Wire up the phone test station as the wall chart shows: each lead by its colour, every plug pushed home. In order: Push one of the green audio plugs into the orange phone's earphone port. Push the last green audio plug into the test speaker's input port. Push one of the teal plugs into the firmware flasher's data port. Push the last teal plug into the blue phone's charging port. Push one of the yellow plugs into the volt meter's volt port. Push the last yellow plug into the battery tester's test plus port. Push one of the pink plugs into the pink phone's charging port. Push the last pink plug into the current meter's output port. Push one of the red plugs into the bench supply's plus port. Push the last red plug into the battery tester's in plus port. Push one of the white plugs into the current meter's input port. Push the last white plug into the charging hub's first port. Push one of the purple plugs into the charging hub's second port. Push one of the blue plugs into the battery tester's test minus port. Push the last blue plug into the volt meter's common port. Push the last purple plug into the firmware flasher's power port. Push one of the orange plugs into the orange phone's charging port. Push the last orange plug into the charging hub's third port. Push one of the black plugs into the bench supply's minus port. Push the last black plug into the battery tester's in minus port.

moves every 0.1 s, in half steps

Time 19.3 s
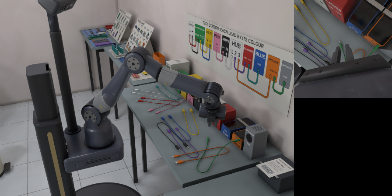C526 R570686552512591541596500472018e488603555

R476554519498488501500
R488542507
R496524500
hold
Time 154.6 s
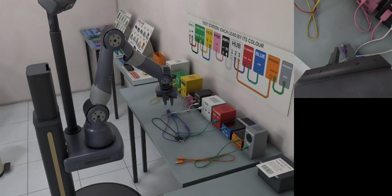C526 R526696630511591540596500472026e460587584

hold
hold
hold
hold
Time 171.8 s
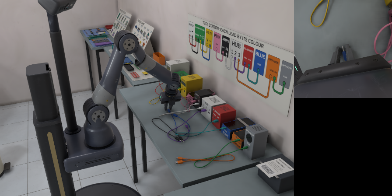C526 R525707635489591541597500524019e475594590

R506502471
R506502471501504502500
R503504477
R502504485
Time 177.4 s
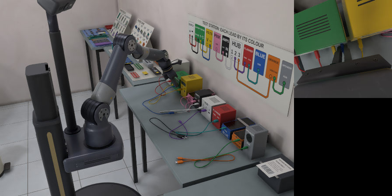C526 R542696688539591514533500406010e471605621

hold
hold
R505498501
R496498498
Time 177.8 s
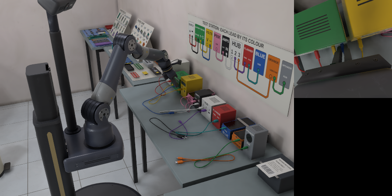C526 R542696688540591514533500406010e470604621

R495498496
R495498496
hold
hold
R496498498500500500510
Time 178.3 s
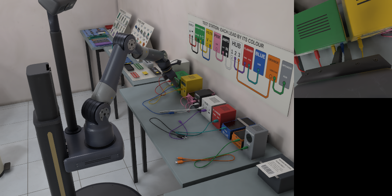C526 R542697688541590515533500406010e470604621

R496498498500500500507
hold
hold
R498488497
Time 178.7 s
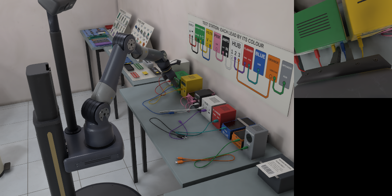C526 R541697688541590515533500406017e470604621

R495472496
R486454485500502500500
R471438464500508500500
R461444442501518502500
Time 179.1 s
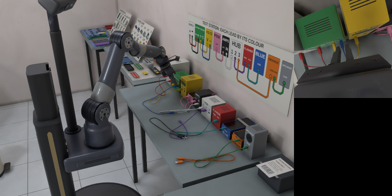C526 R538688685541590514531500405017e465599616

R455468424501534502500
R452492417498544501503
R452498417500550500500
R454500420500554500500
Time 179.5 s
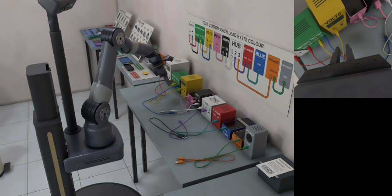C526 R528684668543590502502501400020e457591607

R455500422500556500500
R458500425499554503500
R458498422499556503500
R457500421501556502503
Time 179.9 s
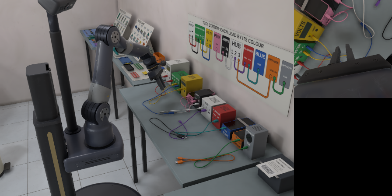C526 R519684652539591484461501408020e452588601

R455500422500554500500
R453502418498550501500
R452506417499548503500
R459524427501538502500
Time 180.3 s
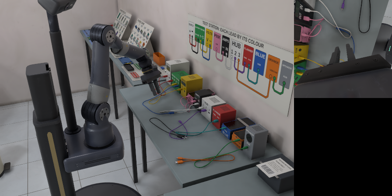C526 R509684635530591471430501429023e448585594

R469552444500522500500
R483558468500508500500
R493546488
R498526497
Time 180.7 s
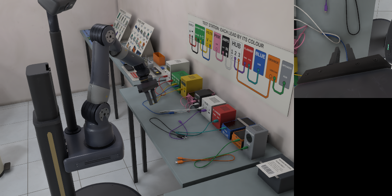C526 R504695627527591468422501437023e449586595

hold
hold
hold
R500510500
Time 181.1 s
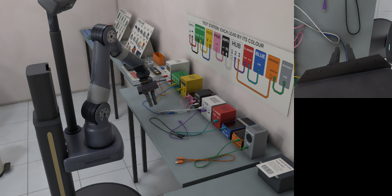C526 R504696627527591468423501437023e449586596

R500522500
R502532499
R502538499
R500536500
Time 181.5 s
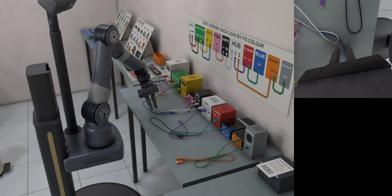C526 R505703627527591468423501437023e452588600

R500528500
R500518500
R499510498
R499504498
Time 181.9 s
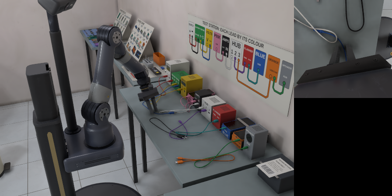C526 R505707627527591468423501437022e455589602

hold
R499504498501500502477
hold
hold
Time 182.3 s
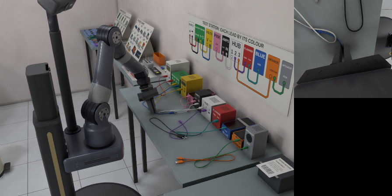C526 R504707627526591468423500437005e455589602

hold
hold
hold
R501498506
